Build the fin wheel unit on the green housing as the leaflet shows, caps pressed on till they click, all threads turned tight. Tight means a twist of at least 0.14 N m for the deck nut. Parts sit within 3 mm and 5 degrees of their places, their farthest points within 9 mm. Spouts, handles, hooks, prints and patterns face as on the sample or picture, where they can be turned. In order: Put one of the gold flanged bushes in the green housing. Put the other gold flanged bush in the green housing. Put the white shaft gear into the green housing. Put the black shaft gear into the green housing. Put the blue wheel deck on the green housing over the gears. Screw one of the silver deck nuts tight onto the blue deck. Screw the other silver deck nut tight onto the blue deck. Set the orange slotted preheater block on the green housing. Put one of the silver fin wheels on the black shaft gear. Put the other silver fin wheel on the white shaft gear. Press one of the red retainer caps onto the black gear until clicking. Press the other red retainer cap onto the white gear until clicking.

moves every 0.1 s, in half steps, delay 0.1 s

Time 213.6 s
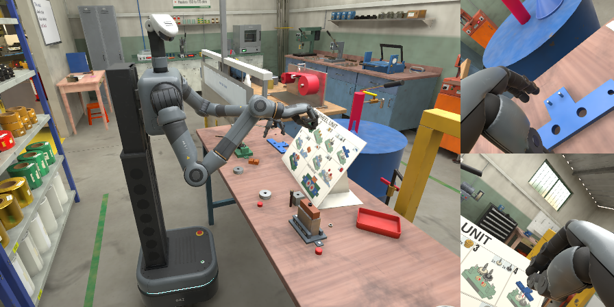C527 R573594487564576498576436498000t516541623i524552625m506550624r487541561e462635470 L556651606503600501405503469096t517511622i529396624m506395625r487460567e453621640

Le510466527
hold
hold
L500500500
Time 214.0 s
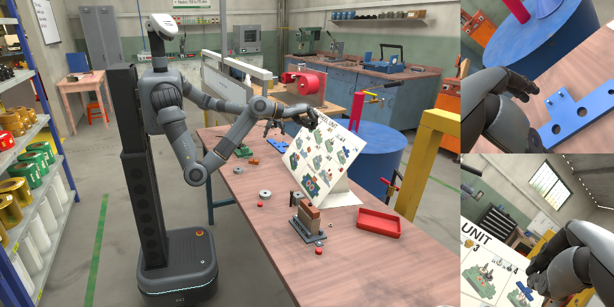C527 R573594487564576498576436498000t516541623i524552625m506550624r487541561e461635470 L556651606503600501405503469096t517511622i529396624m506395625r487460567e455613646

hold
L502504500
L512510495500498500500
L525518490
L533526486
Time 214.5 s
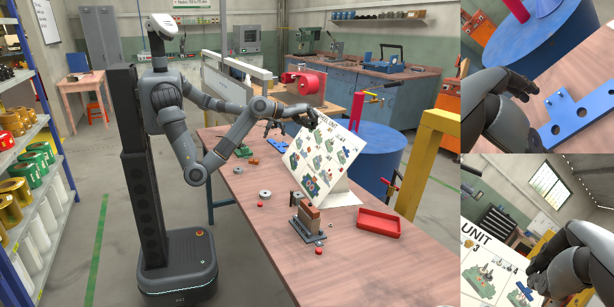C527 R573594487564576498576436498000t516541623i524552625m506550624r487541561e461635470 L557652606503600501405503468096t517511622i529396624m506395625r487460567e456614645

L535532486
L531532488500500498500
L523532492
L510532497
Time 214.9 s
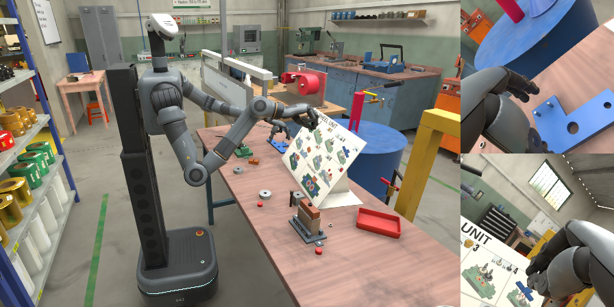C527 R573594487564576498576436498000t516541623i524552625m506550624r487541561e461635470 L565659603502600501405503468096t517511622i529396624m506395625r487460567e461615640

L502530498
L498526500
L500516500
hold
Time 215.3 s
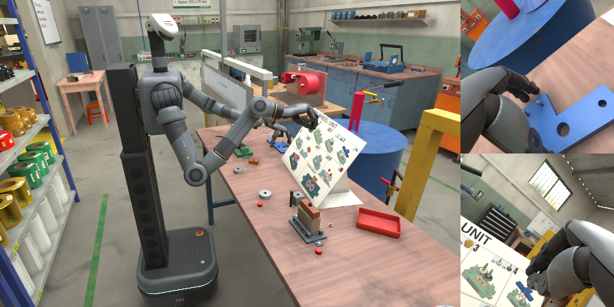C527 R573594487564576498576436498000t516541623i524552625m506550624r487541561e461635470 L566665602503600501405503468096t517511622i529396624m506395625r487460567e461616637

hold
hold
Lt500491502i499507501m500504500
hold
Lt500492501i499506500m500504500
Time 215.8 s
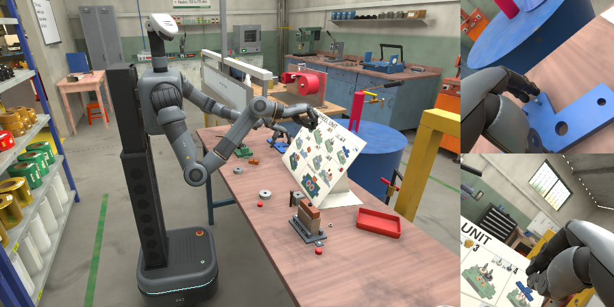C527 R573594487564576498576436498000t516541623i524552625m506550624r487541561e461635470 L566665602503600501405503468094t517509623i528400625m506397625r487460567e461616637

Lt500494501i500504500m500505500
Lt500494500i500499500
Lt500494500m500505500
Lt500494500m500505500
Lt500492501m500505500
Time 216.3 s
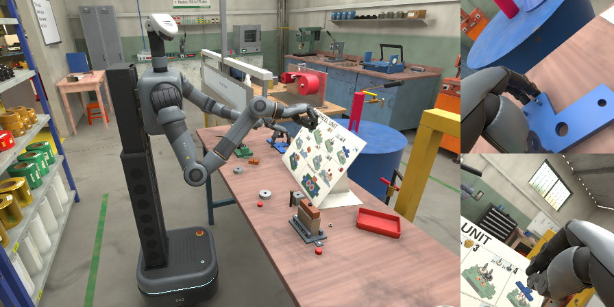C527 R573594487564576498576436498000t516541623i524552625m506550624r487541561e461635470 L566665602503600501405503468086t516505623i528402625m506402625r487460567e461616637

Li500502500m500502500
Lt501477501i499510501m500509500r500500498
Lt502461498i499517502m500517499r500500497
Lt503454495i499520501m500521498
Li499519501m500521498r500500497
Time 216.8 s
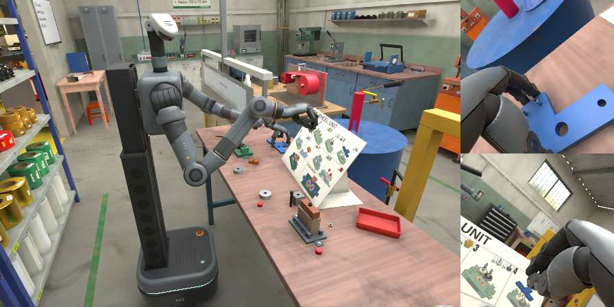C527 R573594487564576498576435498000t516541623i524552625m506550624r487541561e461635470 L566665602502600500405502468080t516501623i528405625m506405625r487460565e461616637

Lt504455494i499520500m500522497r500500497
Lt504455494r500500497
Lr500500497
hold
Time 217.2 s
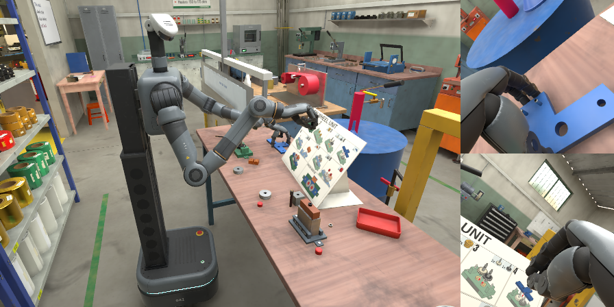C527 R573594487564576498576435498000t516541623i524552625m506550624r487541561e461635470 L566665602502600500405502468079t516500623i528405625m506405625r487460561e461616637

L500502502r500499497
L500496502
L502488502
L502482500r500499499
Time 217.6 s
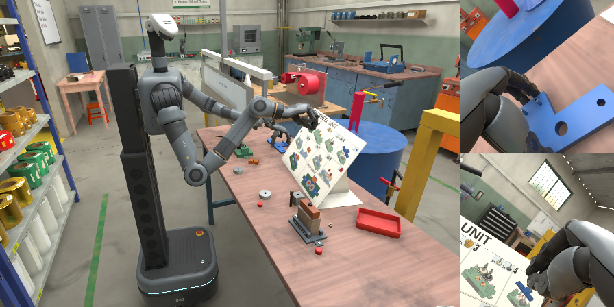C527 R573595487564576498576436498000t516541623i524552625m506550624r487541561e461635470 L566665602502600501405502468079t516500623i528405625m506404624r487459558e461616637

L500476498
L498468498e503488510
L492458499e503486516
L482442499e497486520
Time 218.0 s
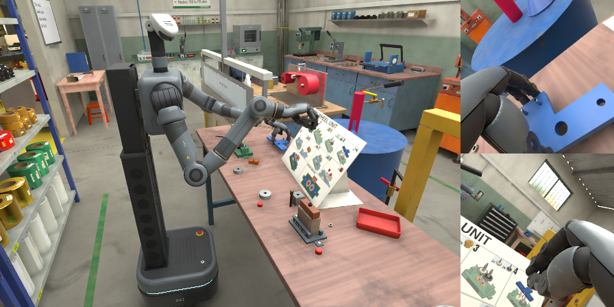C527 R573594487564576498576436498000t516541623i524552625m506550624r487541561e462635470 L566660602503600501405503468079t516500623i528404625m506404624r487458557e461615638

L466430496e488488523
L444428492e478492529
L425438489e468498532
L415450488e462502531
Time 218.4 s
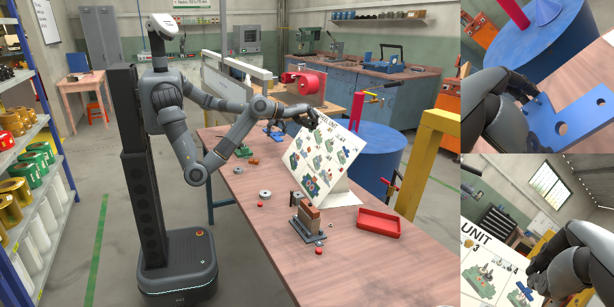C527 R573595487564576498576436498000t516541623i524552625m506550624r487541561e461635470 L557646601504600501405504468079t516500623i528404625m506404624r487458557e458613644

L409462488
L405472488
L403478487
L401486485
